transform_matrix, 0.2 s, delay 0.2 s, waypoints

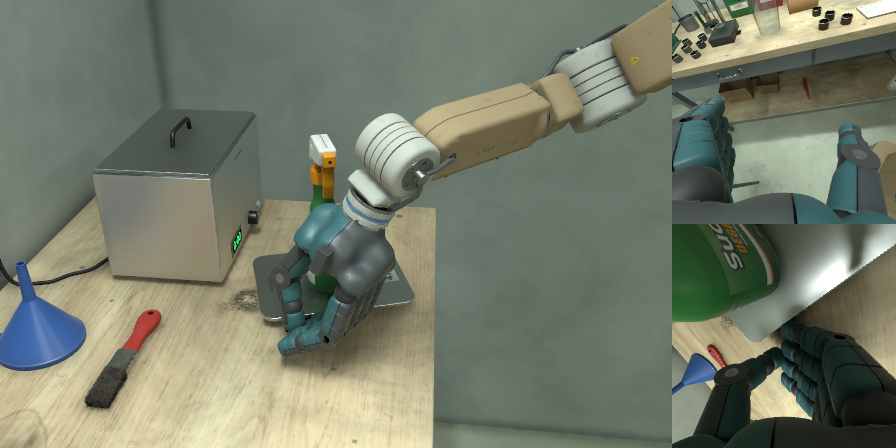R 472 -614 35, 30 -30 -90, -32 86 -39, 0, tips 0 -12 180, 43 6 184, 14 6 184, -14 6 184, -43 6 184. L 576 310 114, 59 -53 -61, -74 -65 -17, 156, tips 0 97 180, 43 -93 183, 14 -93 183, -14 -93 183, -43 -93 183. Camera 871 -14 573, -53 -70 -48, -80 61 -1
right matrix: -0.897 -0.320 0.304 0.472 -0.409 0.862 -0.299 -0.614 -0.166 -0.393 -0.904 0.035; gripper: 0.000; thumb: 0.000 -0.012 0.180; index: 0.043 0.006 0.184; middle: 0.014 0.006 0.184; ring: -0.014 0.006 0.184; little: -0.043 0.006 0.184
left matrix: 0.307 -0.745 0.593 0.576 -0.554 -0.646 -0.525 0.310 0.774 -0.167 -0.610 0.114; gripper: 0.156; thumb: 0.000 0.097 0.180; index: 0.043 -0.093 0.183; middle: 0.014 -0.093 0.183; ring: -0.014 -0.093 0.183; little: -0.043 -0.093 0.183

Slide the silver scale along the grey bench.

right matrix: -0.896 -0.335 0.292 0.470 -0.418 0.858 -0.297 -0.617 -0.152 -0.389 -0.909 0.035; thumb: 0.000 -0.011 0.179; index: 0.043 0.005 0.183; middle: 0.014 0.006 0.183; ring: -0.014 0.006 0.183; little: -0.043 0.005 0.183
left matrix: 0.306 -0.744 0.594 0.576 -0.553 -0.647 -0.525 0.310 0.775 -0.168 -0.610 0.114
